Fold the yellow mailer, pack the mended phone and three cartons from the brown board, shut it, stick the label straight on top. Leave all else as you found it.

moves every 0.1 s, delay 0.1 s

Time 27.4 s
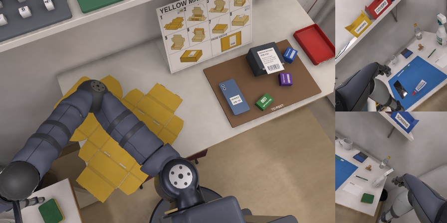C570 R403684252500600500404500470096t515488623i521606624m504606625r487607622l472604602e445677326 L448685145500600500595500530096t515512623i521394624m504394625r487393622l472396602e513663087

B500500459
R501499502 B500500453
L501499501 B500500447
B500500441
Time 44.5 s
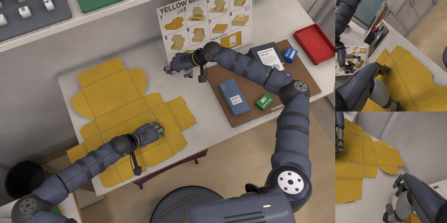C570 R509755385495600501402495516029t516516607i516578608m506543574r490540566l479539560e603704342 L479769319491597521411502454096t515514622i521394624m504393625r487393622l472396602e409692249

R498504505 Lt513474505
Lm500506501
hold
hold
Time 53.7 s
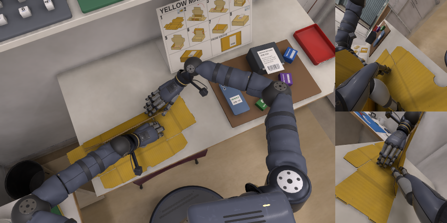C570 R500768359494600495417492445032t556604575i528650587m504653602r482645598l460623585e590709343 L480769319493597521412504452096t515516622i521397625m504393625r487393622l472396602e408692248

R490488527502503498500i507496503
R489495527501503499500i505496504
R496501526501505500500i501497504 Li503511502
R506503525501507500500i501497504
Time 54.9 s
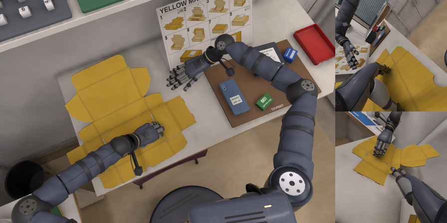C570 R524755378495600498407495462029t556604575i527642598m504653602r482645598l460623585e606700341 L479769319492597521412503452096t515516622i521397625m504393625r487393622l472396602e408692248

R498502502
hold
Lt504485504
hold
hold
Lt504485504
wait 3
Lt504486504
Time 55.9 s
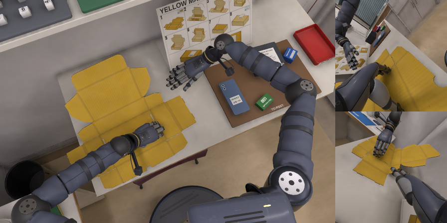C570 R524755378495600498407495462029t556604575i527643597m504653602r482645598l460623585e606700341 L480769319493597521412504452096t515517621i521398625m504393625r487393622l472396602e409692248

hold
hold
hold
hold
Lt504486504
hold
hold
hold
Lt504487503
hold
hold
Lt504488503
hold
hold
Lt504489503
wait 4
Lt504489503
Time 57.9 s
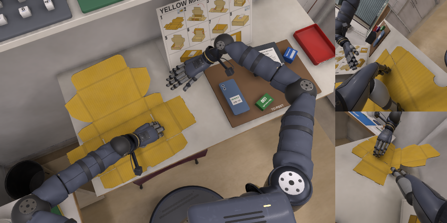C570 R524755378495600498407495462029t556604575i527643597m504653602r482645598l460623585e606700341 L480769319493597521412504452096t515516621i521397625m504393625r487393622l472396602e409692248

hold
Rt504498501i499498502m500498502
Rt519479513i495489511m499478516r500489510l500498502
Rt520449532i492479519m499424519r502448523l502479515 Lt504490503
Rt496422545i490471521m501399485r506407501l512437513 Lt504490502
Rt452409538i493472516m503420455r507412461l518421482
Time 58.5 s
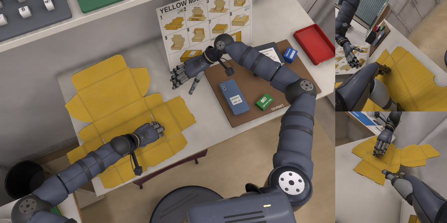C570 R524755378495600498407495462027t576573595i521629611m503601625r483611618l462610596e606700341 L480769319493597521412504452096t515517621i521397625m504393625r487393622l472396602e409692248

Rt442430519m502466455r505450447l514442462
Rt457460502l509480464 Lt504491502
Rt482484497m500499494l505498486
Rt493495498r500500497l502500494 Lt504492502
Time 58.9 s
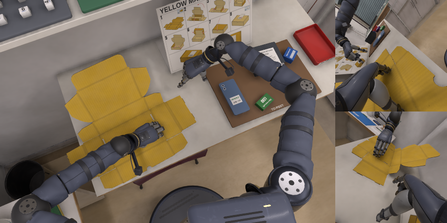C570 R524755378495600498407495462069t520491624i515606623m506544576r490540568l478539564e606700341 L479769319492597521412503452096t515516621i521397625m504393625r487393622l472396602e409692248

Rt497498499l501500496
Rl500500498
Rl500500499
R498502499t500508502i500489502 L496513498t501484505i501513503m500506501r500505500l500503502
R495503488499498500500t500516502i500482498 L493494498498501498500t500485504i500508501r500510500l500507504
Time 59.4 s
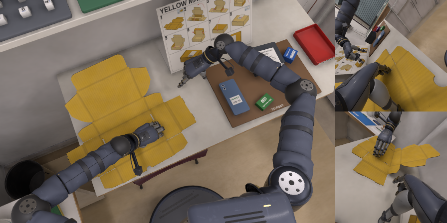C570 R524755378495600498407495462072t515488623i515606623m506544575r490540566l479539560e606700341 L480769319492597521412503452096t515517621i521397625m504393625r487393622l472396602e409692248

R493503477499496501500i500484496 L485477499497500498500t500486503i500507500m500506500r500505500l500503502
R491501470500496501500i500487487 L468476502494499498500i500496499m500505500r500505500l500504502
R492501468500496501500i501490485 L453488502490498497500i500493499m500505500
R493503469499495501500i500496492 L446497503489497496500t500493501i500505500m500502500
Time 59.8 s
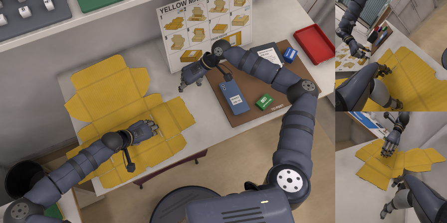C570 R521756370495600497409494458046t515503626i515585619m506544575r490540566l479539560e609701340 L472762319494599515413502452085t515502625i521403626m504401625r488401622l472401605e406688244

R492504471499495501500t499488498i500498497e505499498 L449502503489497497500t500480501i499515501m500504500
R492508475499496501500t500504500i501493496m500500498r500500499l500500499 L466512503492498498500t500498500i499500500m500501500
R494512479499497501500t500502499i501498497m501500500r501500500 L485520502t500507499i500496499e502508504
R496517486t500507496i500500499 L496520500e502506504
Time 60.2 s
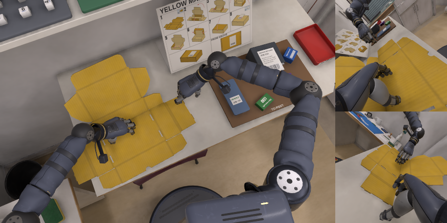C570 R518758357493600496412492452047t515499625i516577609m506544574r490540566l478539560e611701339 L452763319499600500415499448067t515490626i521410626m504405625r488403622l472404607e404692238

R496520493t500504492m500500501r500500501l501500500 L499515500e502508503
R496521496t500510484 L500514500
R496519498t501515490i501495498m500500499r499500499 L499517499t500501500
R498513501t501517501i502487496m500500497r500500497l500500498 L498517498m499497501
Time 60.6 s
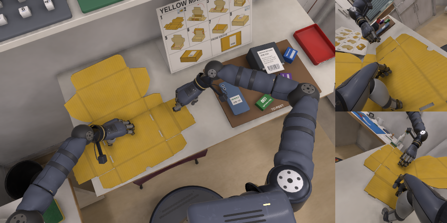C570 R516765352493600496413492451035t516510617i516577608m506544574r490540566l479539559e610704339 L451768319500600501415500448081t515502624i521405625m505406624r488403622l472404607e404695239

Rt500498501i500502500m500499500r500501500l500500501
Rt499496496i499505501m500500501r500500501l500500501 L498518498m499496502
Rt500494491i499509502 Lm498495502
Li500498500
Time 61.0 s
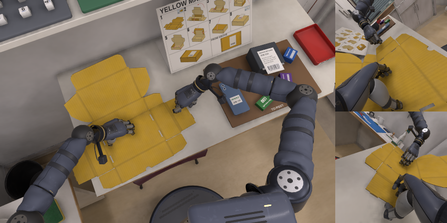C570 R516768352493600496413492451026t516517613i516575607m506543574r490540566l479539560e609706339 L451768320500600501415500448082t515502624i521405625m505407624r488403622l472404607e404695239

Lm498494502
R498501502 Lm498493502
R498500502 Li500498500
Lm498492502
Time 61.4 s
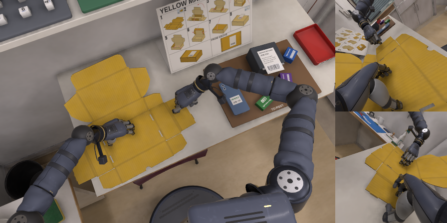C570 R516768352493600496413492451030t517516607i516578607m506544574r490540566l479539560e609706339 L451768319500600502415501448082t515503624i521404625m504407624r488403622l472404607e404695239

Lm498491502
Li500501500
Lm498490502
R498506501 Lm498489502
R497513500
R496514500 Lm497488502
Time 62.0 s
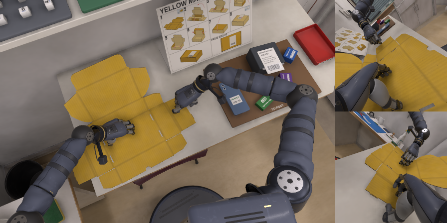C570 R516768352493600496413492451030t517516607i516578607m506544574r490540566l479539560e609706339 L451768319500600502415501448082t515502624i521404625m504407624r488403622l472404607e404695239

R496511501
R494507500 Lm497487502
R492504499 L498518499
R492502499 Lm497486502
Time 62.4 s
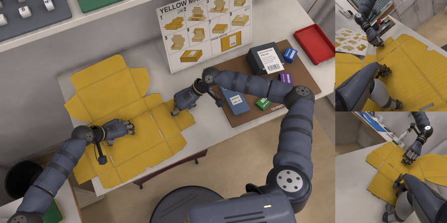C570 R515772351493600496413492451030t516516607i516578607m506544574r490540566l479539560e608708339 L451768319500600502415501448082t515502624i521404625m504406625r488403622l472404607e404695239

R494502499t499500500
R494502499
Rt499502499 Lm497485501
R494500500501500498500t499503499 L498518499496499502500
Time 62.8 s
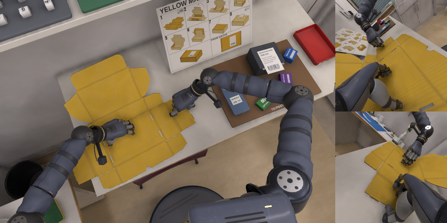C570 R513772350493600496413492452032t516514608i516578607m506544574r490540566l479539560e607708339 L451768319500600502415501448082t515502624i521404625m504407625r488403622l472404607e404696238

R494497499502500495500t499504499 Lm497484501
R492493499503500492500
R491489498505500489500t499505498 Lm496484501
R488486496507500487500e480480511 Lt501501500m496483500
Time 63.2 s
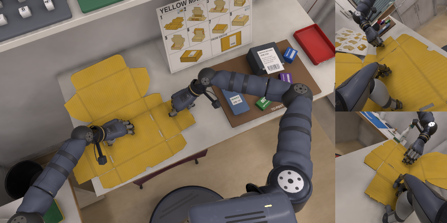C570 R513771350500600500412500452032t516513608i516578607m506544574r490540566l479539560e605706340 L451768319500600502415501448082t515502624i521404625m504406625r488403622l472404607e404696238

R485485495508500485500t499506497
R482486493509499483500t499507496 Lm496482500
R479488492509499483500
R477491490508500483500t498508495
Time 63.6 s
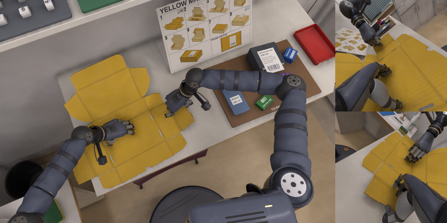C570 R511764349522597513415525453032t517513609i516578607m506544574r490540566l479539560e595698345 L451768319500600502415501448082t514502624i521404625m504406625r488403622l472404607e404696238

R476495490508500483500 Lm496481500
R482495493506500486500t498507496 Lt502502500
R491491498503500492500 Lm497481499
R501487497500505502500t499500499
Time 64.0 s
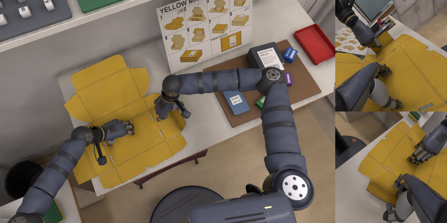C570 R504758345543587524424550458025t515520605i516578607m506544574r490540566l479539560e577691347 L451768319500600502415501447082t514500625i521404625m504403626r488403622l472404607e404696238

R508484489496513513500t501495502e533493499 Lt501504499m498490499
R512485483494518518500t501494502e549498496 L500518498m499496500e502507502
R511487480494520519500t501495502 Lm499498501e503503506
R504493477495521518500 L499518498t500503500m500500501
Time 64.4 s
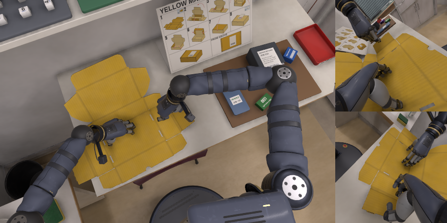C570 R507752339534593514412537470027t515518606i516578607m506544574r490540566l479539560e589689347 L451768320500600502415500447088t516502624i521404625m502393625r488403622l472404607e404696239

R497499474497523515500 Lm501502501
R489504471499525512500 Lm501504501
R481510467500526509500 Li501498500m501505501
R476512464501527508500 Lm501506502
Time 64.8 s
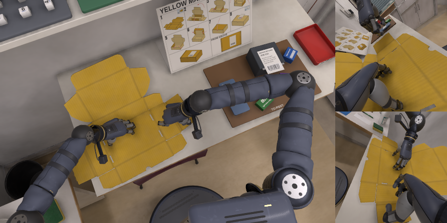C570 R506750327513599502401513502030t516516607i516578607m506544574r490540566l479539560e601692344 L451768320500600502415501447088t516504624i521406625m502395625r488403622l472404607e404695239

R475513464502528508500 Lm502508502
R476512465503528508500 Lt499500500i500496500m502509502
R476512465503527508500 Lm502511502
R475515467502525507500e437535491 Lm502512501
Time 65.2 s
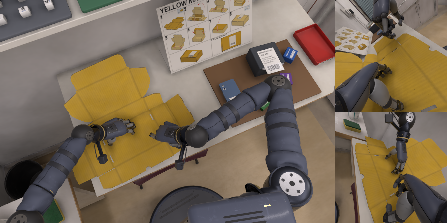C570 R496755310502600502409501542030t516516607i516578607m506544574r490540566l479539560e584704345 L452768320500600502415501447088t516504624i521406626m503396625r488403622l472404607e404695239

R475520471502521506500e440534484 Lt498499500i500495499m502514501
R476524479501514504500e455529483 Li500494499m502515501
R478527488 Lt498498500m501514501
R485521496 Lm501515501
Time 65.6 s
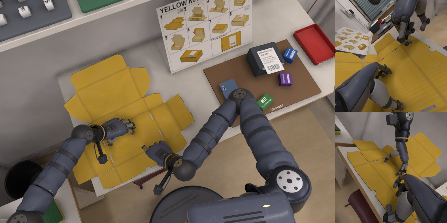C570 R486763297493600505427492567030t516516607i516578607m506544574r490540566l479539560e560718339 L452768320500600502415501447088t516504624i521404626m504399625r488403622l472404607e405695239

R493510499 Lt498496500i500502500
L496517495t497494500m501515501
hold
Lt497493501i500502500m502516502
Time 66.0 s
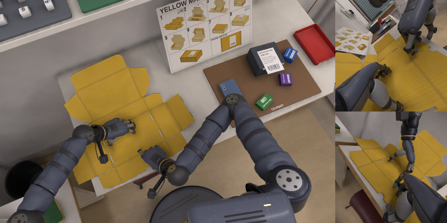C570 R482768295493600505427491568030t516516607i516578607m506544574r490540566l479539560e557722337 L452768320500600502415501447089t516506624i521403625m504400624r488403622l472404607e404695239

Lt497492501m502517502
hold
Lt497491501m502518502
R498501501 Lm501519501
Lt497490502m501520502
Lt497489501
Lm502521501
R498502502 Lt498489501m502521501
R498508502 Lt498489501m502522501
R498513502500500499500
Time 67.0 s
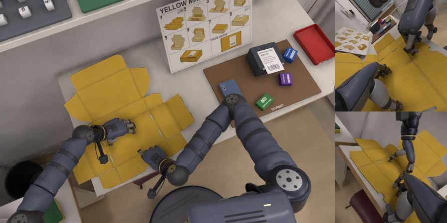C570 R482768295493600505427491568030t516516607i516578607m506544574r490540566l479539560e557722337 L452768320500600502415501447086t515504624i521404625m504401625r488403622l472404607e404695239

R498512503 Lt498489502m501522501
R496508504
R495504507 Lt499489501m501522500
R495502509 Lt499489501
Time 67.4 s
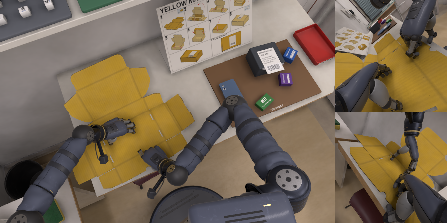C570 R482772296494600506427492568030t516516607i516578607m506544574r490540566l479539560e558723336 L452768320500600502415501447084t514503624i521404625m504403625r488403622l472404607e404695239

R495502508 Lm501521500
R495502508
Lt501490501
R495501507499501499500t499503499 Lm500515501
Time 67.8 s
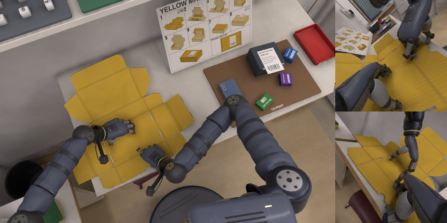C570 R481772297494600505427492568032t517514607i516578607m506544574r490540566l479539560e558723337 L452768320500600502415501447081t513502624i521404625m505408625r488403622l472404607e404695239

R495498507498501498500t499504499 Lt502490501m500514501
R495494508497500496500t498505498e498490504 Lm500513501
R494489509495500494500e497486505 Lm500512501
R492486511493500493500t497506497e496485505 Lt503491501
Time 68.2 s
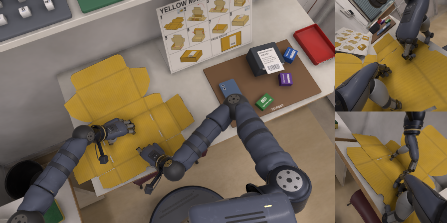C570 R481771298498600502427497568032t518513608i516578607m506544574r490540566l479539560e558721337 L452768320500600502415501447080t513501624i521404625m504408625r488403622l472404607e404695239

R491484513492500492500 L496518496m501511502
R489483517491501490500 Lt503492501m501510502
R490485516490500489500t500499500 Lt503492501m501509502
R494487514492501492500t501497501 Lt503492501m500508502
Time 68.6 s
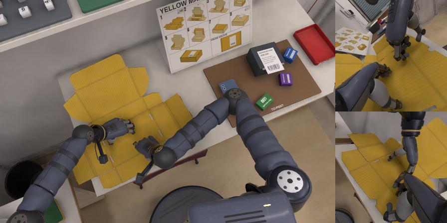C570 R479764302510599490428514568027t515519606i516578607m506544574r490540566l479539560e556715340 L452768320500600502415501447080t514501625i521404625m504408625r488403622l472404607e404695239

R511488506503506503500 Lt503493501m500507502
R528493497514510513500 Lm500507502
R531510489519507517500 Lt503494501m500506502
R525525485519503517500e510522494 Lm500505502
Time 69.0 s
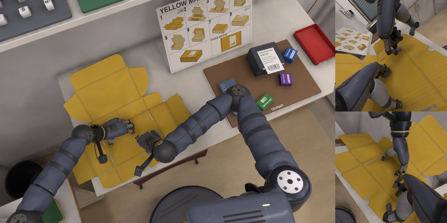C570 R483759304507600493433509574029t516516607i516578607m506544574r490540566l479539560e559713341 L452768320500600502415501447079t514501625i521404625m504408625r488403622l472404607e404695239

R516527491516500514500e508519494 Lm500504502
R509522502511500510500e510513496 Lt504495501m500503502
R502515514505500505500e512503501 Lm500503502
R496506520 Lm500502502
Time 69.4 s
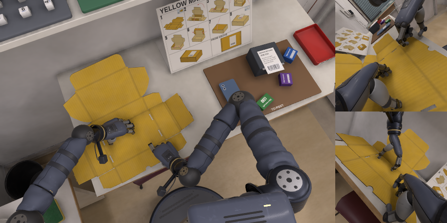C570 R491769301485597517436477574029t516516607i516578607m506544574r490540566l479539560e564720339 L451768320500600502415501447079t514500625i521404625m504407625r488403622l472404607e404695239

R493492520 Lt504496500
R492482517 Lt504497500m500501502
R491479517 Lm499500502
R490481518e502482506 Lm499500502
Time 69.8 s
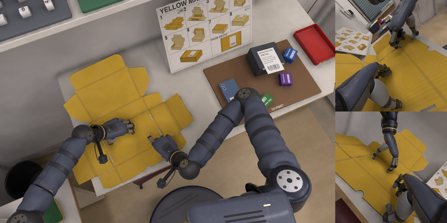C570 R489766309484597518436476573029t516516607i516578607m506544574r490540566l479539560e568717341 L451768320500600502415501447079t514500624i521404625m504407625r488403622l472404607e404695239

R488485522e503482506 Lt505498500m499499502
R486489525e503486504
R485495526e504490503 Lt505499501m499498502
R485501526e503494502 Lm499497502
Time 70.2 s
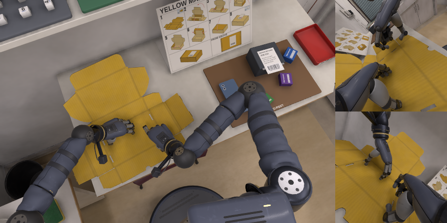C570 R484759317484597518436476573029t516516607i516578607m506544574r490540566l479539560e569709344 L451768320500600502415501448079t514500624i521404625m504407625r488403622l472404607e404695239

R487507524e503498501 Lt505500501
R489510521e502501500 Lm499496502
R491511517e501502499 Lt506501500
R493510512 Lt506502500m499495502
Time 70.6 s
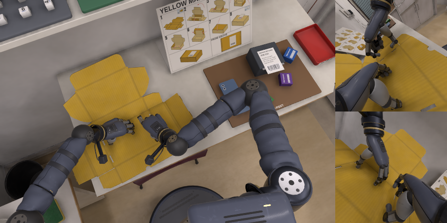C570 R479760327484597518436476573029t516516607i516578607m506544574r490540566l479539560e570708344 L451768320499600502415501448079t514500625i521404625m504407625r488403622l472404607e404695239

R496507507 Lm499494502
R499502501 Lt506503500
R504494492 Lm499493502
R509488482 Lt506504500
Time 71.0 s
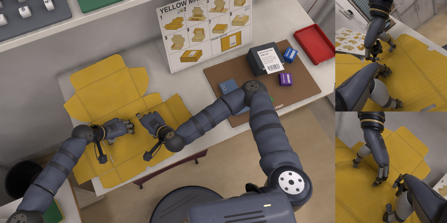C570 R478763330484597518436476573029t516516607i516578607m506544574r490540566l479539560e570709344 L451768320499600502415501448079t515500625i521404625m504407625r488403622l472404607e404695239

R512489475e497499500 Lm499492502
R514495473e494501499 Lm499492502
R514501474 Lt505504499m499491502
R513500478499498499500 Lm499491502
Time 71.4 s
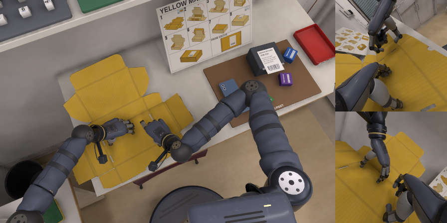C570 R483758319483597518436476573029t516516607i516578607m506544574r490540566l479539560e569709344 L451768320500600502415501447081t516502625i521404625m504406625r488403622l472404607e404695239

R514483487497490497500 Lt504504499m499490502
R517468499496482496500e536466509 Lt502502500
R518469515498477499500e560461506 Lt501502500
R517478527499475503500 Lm499490502
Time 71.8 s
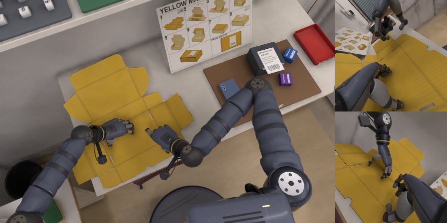C570 R490751312484598513426480564029t516516607i516578607m506544574r490540566l479539560e576703346 L451768320500600502415501447083t518503624i521404625m504405625r488403622l472404607e404695239

R516484534500475505500 Lt500502500
R516487538501475506500 Lt499502500
R515489538501475507500
R514490536500477507500e537467483 Lm499489501e503504506
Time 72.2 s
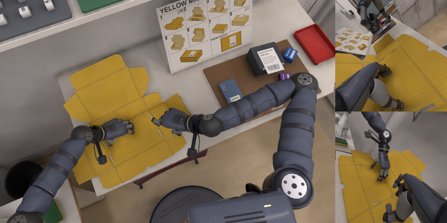C570 R498743324476597506409475532029t516516607i516578607m506544574r490540566l479539560e607692342 L451768320500600502415501447083t517503625i521404625m504406626r488403622l472404607e404695239

R510492529500483506500e519468489 Lt499501499m499488501
R505493522500490505500e507475494 Lt498501499
R503497516500493502500e503484497
R503498515500493502500e501489498 Lt498501500m499488501
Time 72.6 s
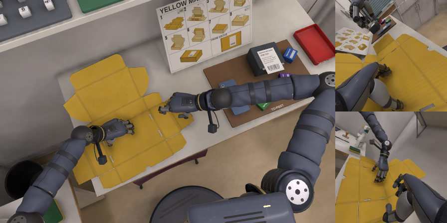C570 R502739335466594499406467507029t516516607i516578607m506544574r490540566l479539560e617680337 L451768320500600502415501447083t517503624i521404625m504405625r488403622l472404607e404695238

R503499516500493502500e504501498 Lt497501500
R503497516501493502500e506513498
R505497518500490502500e510524497 Lm500488501
R509495524500486504500e507530498
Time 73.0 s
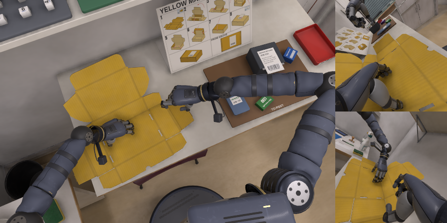C570 R504737341464593497407464497029t516516607i516578607m506544574r490540566l479539560e619680336 L451768319500600502415501447083t516502624i521404625m503405625r488403622l472404607e404695238

R510493527501483505500e502525499 Lt497501500
R506495520501488504500 Lt496502500m500488501
R501499509500495502500
hold
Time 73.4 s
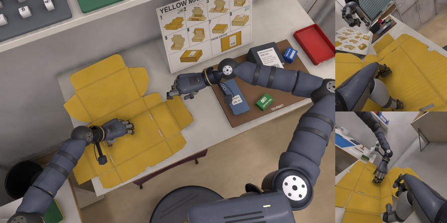C570 R508734349460591490412458479029t516516607i516578607m506544574r490540566l479539560e620689335 L451768320500600502416501446083t516503625i521404625m504405625r488403622l472404607e404696238

Lt495501499m500487500
hold
hold
hold
R498503503 Lm500487501
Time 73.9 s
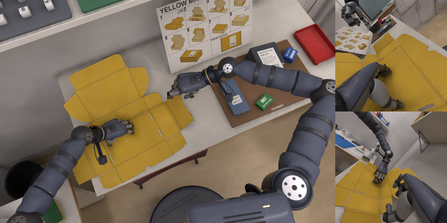C570 R508734349459591490412458478029t516516607i516578607m506544574r490540566l479539560e620690335 L451768320500600502416501446083t516502624i521404625m504404625r488403622l472404607e404695238

Lt494502499
hold
hold
hold
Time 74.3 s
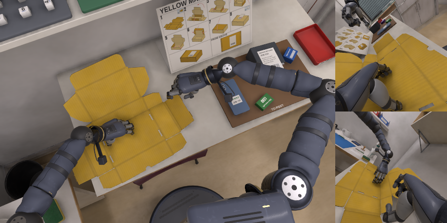C570 R508734350459591490412458478029t516516607i516578607m506544574r490540566l479539560e620690336 L451768320500600502416501446085t513504624i521404625m504404625r488403622l472404607e404696238

Re501510499 Lt498500500e503504505
Re501519498 Lt498499500
Re502520497
Re500517498 Lt499499500
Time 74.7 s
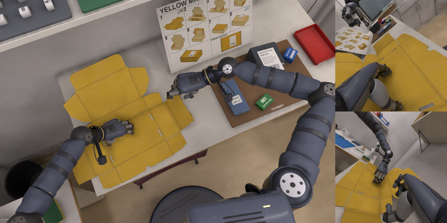C570 R508734350459591490412458478029t516516607i516578607m506544574r490540566l479539560e621694335 L451768319500600502416501446085t513504624i521404625m504403625r488403622l472404607e404696238

Re499517498
Re499519497 Lt500498501
Re498520497
Re497520497 Lt500498501m499488501
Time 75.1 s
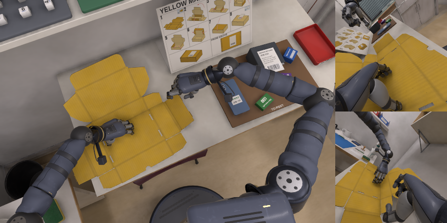C570 R508734350459591490412458478029t516516607i516578607m506544574r490540566l479539560e621702334 L451768320500600502416501446084t513503624i521404625m504403625r488403622l472404607e404696238

Re497521496
Re496522496 Lt501498500
Re494523496
Re493524495
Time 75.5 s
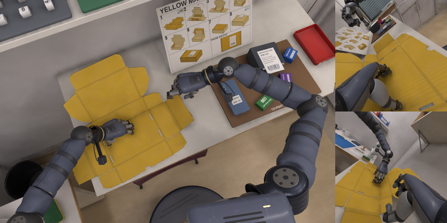C570 R508734349459591490412458478029t516516607i516578607m506544574r490540566l479539560e619711332 L451768320500600502415501447084t513503624i521404625m504403625r488403622l472404607e404696238

R497503499499502499500e495523493 Lt501497501m499489502
R492508484499511496500e502514492 Lt502497501
R485511468498520494500e508502494
R483511461498523493500e503498499 Lt502496501
